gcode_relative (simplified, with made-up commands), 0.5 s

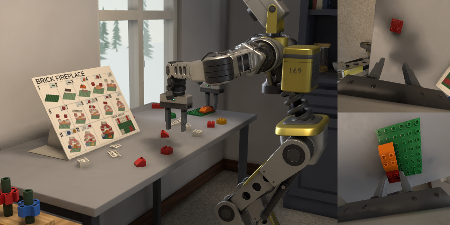R 402 -236 27, 0 0 -100, 99 -16 0, 30. L 290 350 72, 0 0 -100, 100 -1 0, 50. Base. Camera -439 1731 479, 47 -86 -22, -88 -48 0

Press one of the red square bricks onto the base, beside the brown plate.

T1 G91 G1 X0.3 Y-0.1 Z0.6 A0.3 B0.0 C0.0 S55.9
